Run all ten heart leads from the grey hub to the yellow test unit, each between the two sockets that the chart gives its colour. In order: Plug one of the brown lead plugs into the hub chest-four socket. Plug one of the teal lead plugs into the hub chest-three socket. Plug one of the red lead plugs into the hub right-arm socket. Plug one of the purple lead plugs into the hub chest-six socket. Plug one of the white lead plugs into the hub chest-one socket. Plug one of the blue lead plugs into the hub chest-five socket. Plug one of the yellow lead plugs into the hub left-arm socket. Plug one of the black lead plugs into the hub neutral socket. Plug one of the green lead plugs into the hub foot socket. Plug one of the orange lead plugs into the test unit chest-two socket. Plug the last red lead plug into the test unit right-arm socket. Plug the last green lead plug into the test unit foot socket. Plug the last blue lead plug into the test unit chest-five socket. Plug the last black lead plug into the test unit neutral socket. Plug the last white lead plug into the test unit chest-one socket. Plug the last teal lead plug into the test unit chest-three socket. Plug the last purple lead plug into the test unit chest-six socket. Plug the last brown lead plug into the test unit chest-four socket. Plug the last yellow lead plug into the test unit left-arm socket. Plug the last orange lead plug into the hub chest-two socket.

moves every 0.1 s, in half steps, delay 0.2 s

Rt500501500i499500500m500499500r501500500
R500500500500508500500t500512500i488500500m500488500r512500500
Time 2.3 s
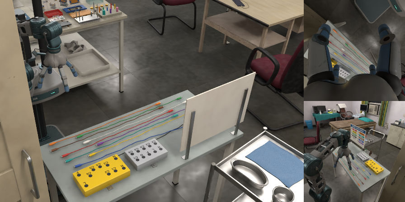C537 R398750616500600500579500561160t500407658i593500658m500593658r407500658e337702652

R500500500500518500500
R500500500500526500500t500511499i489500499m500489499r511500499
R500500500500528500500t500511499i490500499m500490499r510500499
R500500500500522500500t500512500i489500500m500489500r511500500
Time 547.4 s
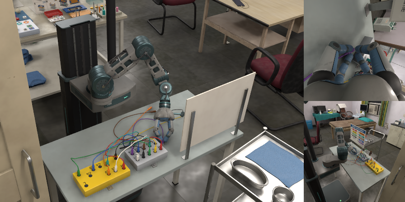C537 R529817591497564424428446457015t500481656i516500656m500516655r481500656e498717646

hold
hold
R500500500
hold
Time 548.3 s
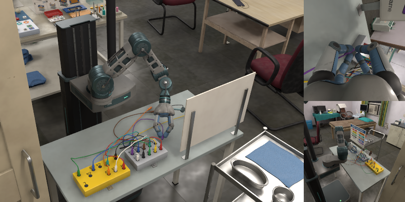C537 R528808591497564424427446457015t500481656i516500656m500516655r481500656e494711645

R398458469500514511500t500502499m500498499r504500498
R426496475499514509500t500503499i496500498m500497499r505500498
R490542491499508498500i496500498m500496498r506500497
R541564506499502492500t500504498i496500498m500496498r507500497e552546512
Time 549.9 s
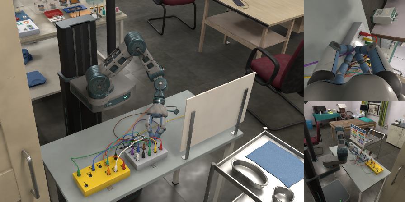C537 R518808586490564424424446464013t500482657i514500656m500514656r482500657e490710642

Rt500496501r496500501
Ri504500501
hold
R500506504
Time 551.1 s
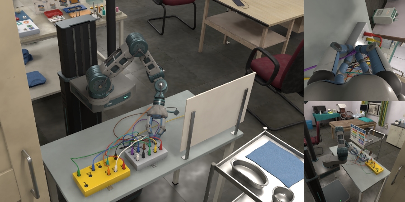C537 R518811588490564424424446464014t500481658i515500658m500515658r480500658e491712644

R500498506t500506498i493500496m500492496r508500497
R501490508t500510496i488500493m500486493r513500494
R501482508t500507496i490500494m500488494r510500495
R501470508t500506497i493500496m500491495r508500496
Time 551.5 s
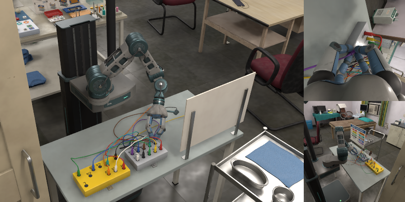C537 R518811589490564424424446464012t500482657i513500658m500513658r481500657e491712644

R500462506
R501472502i493500496m500491495
R500488500
hold
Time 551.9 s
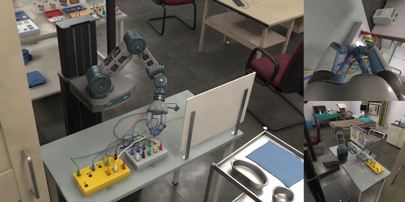C537 R518805591490564424424446464008t500484657i510500656m500510657r483500656e488709644

R500500500
hold
R496482500503500501500t500510495i486500492m500484491r514500493
R487450501509500501500t500515492i478500486m500477485r522500487
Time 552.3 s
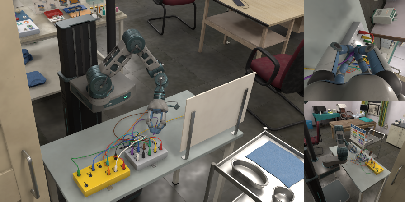C537 R518804591490564424424446464008t500484657i510500656m500510657r483500656e487708644

R464420497519502504500m500476484
R432406490527504509500t500517490i475500483m500473481r525500484
R405410477533506513500t500519489i472500480m500471479r528500482
R389424463535508514500t500521487i470500477m500468475r531500479
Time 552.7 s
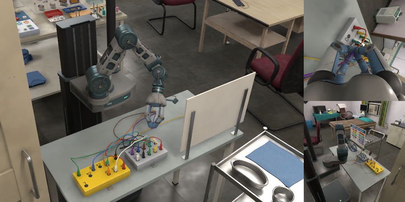C537 R513792591488571430425448460006t500485656i509500656m500510656r484500656e478701640

R381440447539508513500
R382454434542506509500
R384466421543506505500
R390474409542504499500
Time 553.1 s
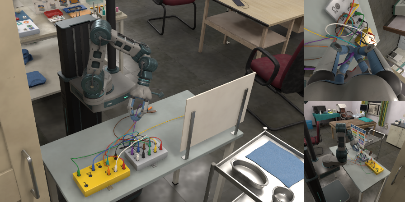C537 R490778583479585452427454450005t500485656i509500655m500509656r485500656e450691630

R399484400540502493500
R404494391536500488500
R412506384533500485500t500518489i473500480m500471478r527500482
R419518379530500482500t500515492i478500485m500476483r523500486e487530411
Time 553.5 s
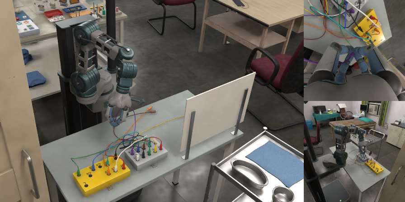C537 R468773565481596480425473440005t500485656i509500655m500509656r485500656e435691627

R430534379524500480500t500517490i474500481m500473480r526500483
R439554380520500479500t500519488i471500478m500469477r529500480
R456576391515500483500t500521487i470500477m500468475r530500479
R471600408508500488500
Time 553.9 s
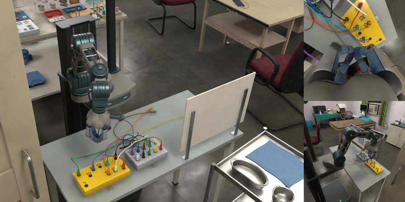C537 R452778541493600501423496436005t500485656i509500655m500509656r485500656e433697609

R486602437
R499588464t500520488
R507558484
R509530495
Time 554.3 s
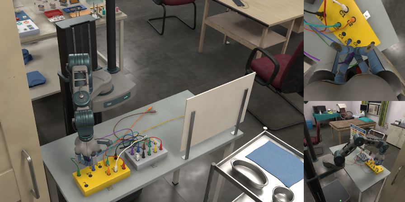C537 R445797524500600508423505436005t500485656i509500655m500509656r485500655e431710588

hold
R504502500t500515491i476500483m500475482r524499485
Rt500514493i479500486m500477485r521499487
Rr521499487
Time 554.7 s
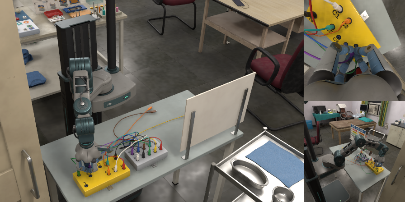C537 R446803523500600507423505436005t500485656i509500655m500509656r485500656e432713585

Rr521499487
hold
R503500501500498500500
R502506499t500517490i476500483m500474481r525499484
R501516497i475500482m500473481r526499484
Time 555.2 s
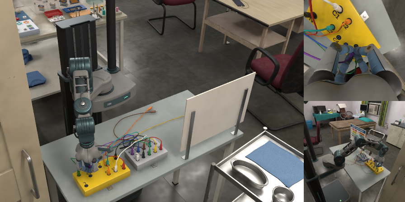C537 R446803523500600507423505436006t500485656i509500655m500510656r484500656e432713585

R500520496m500473480r526499483
R501518497r526499483
R501514497
R500510494
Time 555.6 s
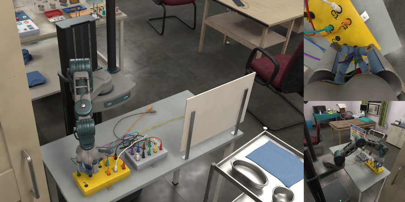C537 R447806522500600507424505435005t500485656i509500655m500509656r485500656e433714584

R500508489t500518489i473500480m500471479r528499482
R501508487t500521487i469500476m500468475r531499478
R500510489t500523485i466500472m500465470r534499474
R501516491t500524484i465500470m500463468r535499473
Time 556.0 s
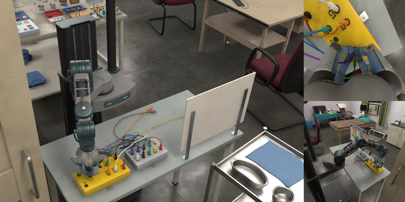C537 R447807521500600507424505435005t500485656i509500655m500509656r485500655e433715582

R500522496m500463469r535499474
R501526497r535499474
R499526498
R501520497
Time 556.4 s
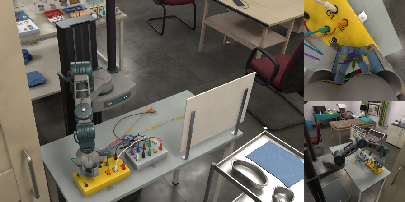C537 R447808521500600507424505435004t500486655i509500655m500509656r485500655e433717581

hold
hold
R502510499t500513493i481500487m500479486r519500488
R501502502t500500501i501500500m500501500r499500500
R501498502t500498500i502500500m500502500r498500500
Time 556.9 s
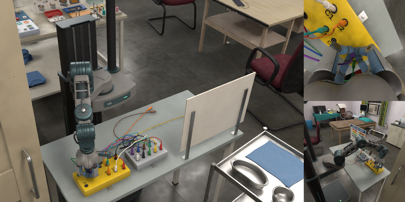C537 R447809521500600507424505435004t500486655i509500655m500509656r485500655e433717581

R501494502t500499500i500500499m500500499r500500499
R500484500498500501500t500498499i501500499m500501499r499500499e495496508
R500470500496500500500t500496500i505500500m500504500r497500500
R501456502487502499500t500487501i516500501m500517500r486500501
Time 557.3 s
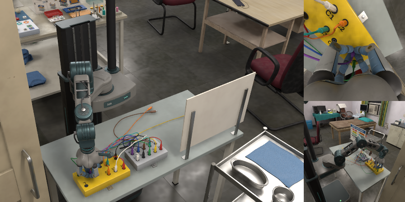C537 R447809521500600507424505435010t500484656i512500656m500512657r482500655e433716582

R501448502480500499500t500488502i516500502r486500502
R500438504472500500500i513500502m500513501r492500502
R500432504468500500500
R500428504467500498500
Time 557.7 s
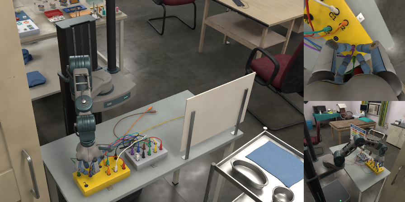C537 R447801521501600498424499436032t500473656i523500656m500524657r472500656e431710588

R503432507470498499500t500495500i506500500m500505500r496500500
R518452536478492498500m500505500
R536474570487486499500
R551488600489478498500
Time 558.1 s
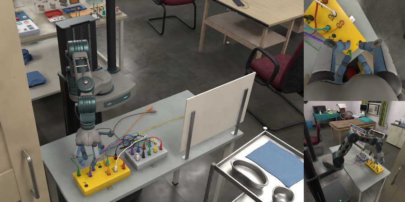C537 R447786521501597475424485437042t500469657i530500658m500531658r469500657e428700603

R560494616489472498500
R563498626488468496500
R563500626488464496500
R563504626490462495500
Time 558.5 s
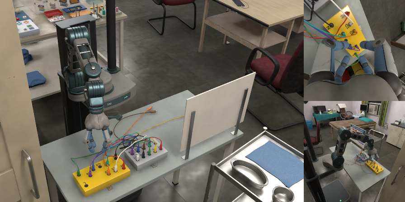C537 R457782540507594466434479428050t500465657i534500657m500534658r466500657e424693622

R563506626490462495500
R563508624492462495500
R563508624493460494500
R562510622498458494500e470496522
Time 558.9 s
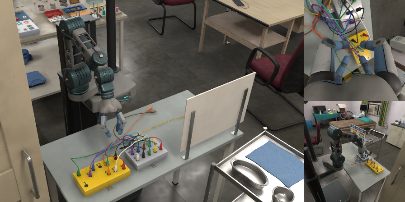C537 R471782566520589460453472416050t500465657i535500657m500535658r466500657e415691639

R565510623502458495500e488492518
R569514634506456493500
R572514631508454493500
R565518619511456496500
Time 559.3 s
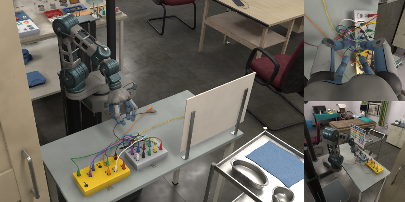C537 R484784590534587464477470407050t500465657i535500657m500535658r466500657e408691643

R563518619514458497500
R565520623517458500500
R568522620520460501500
R566528616521460505500
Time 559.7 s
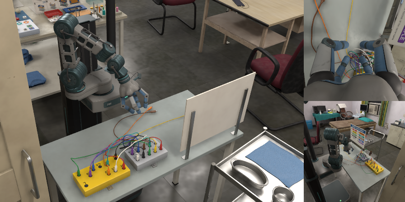C537 R498787617546587482507477403050t500465657i535500657m500535658r466500657e410691641

R564534617520462507500
R563544613518468508500
R558554606516474507500
R542558576513482506500
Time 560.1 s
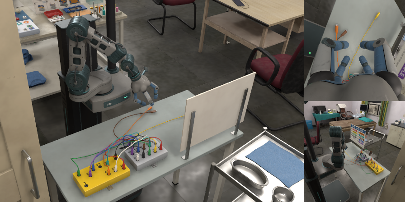C537 R512793642544589507534490407050t500465657i535500657m500535658r466500657e426691636

R525554544
R513534517
R505514507502500499500
hold
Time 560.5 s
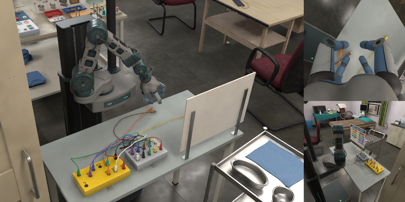C537 R521804659538590520547499412050t500465657i535500657m500535658r466500657e446694636

hold
hold
hold
R499528498
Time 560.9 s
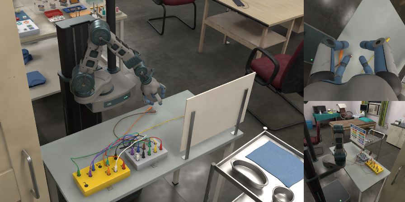C537 R521806660539590520547500412050t500465657i535500657m500535658r466500657e448695636

R499552498
R500552500
R501534497
R505516485
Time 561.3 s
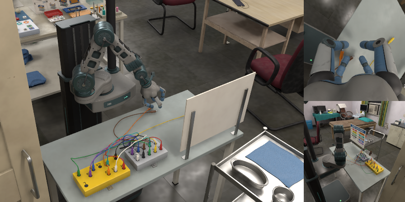C537 R521813660538590520547500412050t500465657i535500657m500535658r466500657e453696637

R510506470
R513500461
R511500457
R511500457
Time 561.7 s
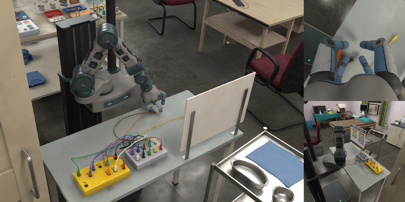C537 R523816656539590521547500412050t500465657i535500657m500535658r466500657e457698636

R513498461t500504500i495500500m500495500r504500500
R507486480
R499472498t500509500i495500500m500495500r509500500
R497452508t500504500i495500500m500495500r504500500
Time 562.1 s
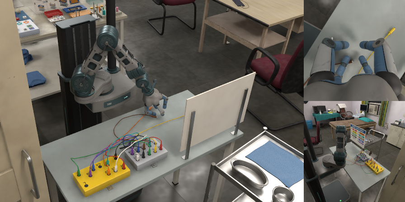C537 R525816648539590521547500412046t500467657i533500657m500533658r467500657e458699632

R497440510t500504500i495500500m500495500r504500500
R498456507t500503500i495500500m500495500r503500500
Rt500506498i491500497m500491497r510500497
Rt500502500i498500500m500498500r502500500
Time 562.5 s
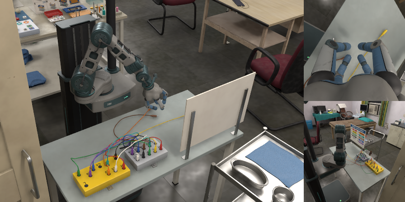C537 R525806649539590520547500411034t500474657i527500657m500527658r473500657e451696632

Rt500506498i490500496m500490496r509500496
Rt500498501i502500501m500502501r498500501
Rt500498501
Rr495500502
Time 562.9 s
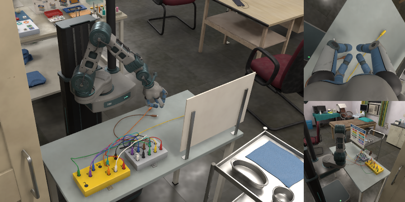C537 R525805650539590520547500412021t500479656i519500655m500519655r480500655e449695632

hold
hold
Rr499500501
hold
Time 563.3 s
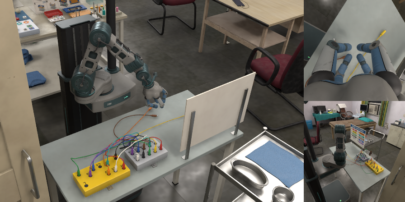C537 R525805649539590520547500412028t500476657i523500657m500523657r476500657e449695632

hold
R497486497498494490500t500498500i502500500m500502500r499500500
R491472493496484478500
R479468485492478469500r499500500
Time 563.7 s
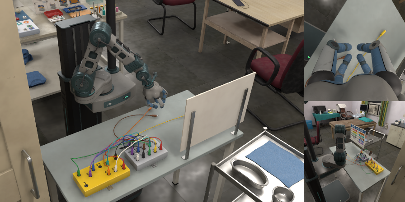C537 R525805649539590521547500412028t500476657i523500657m500523657r476500658e449695632

R470476477487474462500
R463488471482472460500e442500510
R460500468479472461500e457508510
R457510467477474464500e475516501
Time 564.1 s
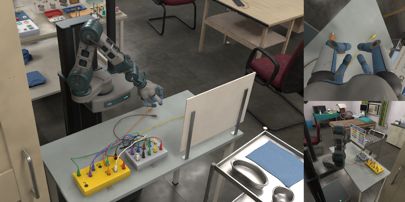C537 R521799646556580522559481421032t500474657i525500657m500525657r475500658e439693632

R462520468476474466500e491522487
R468526472479482474500e503526480
R476526481485488482500e505526481
R488518490492494490500
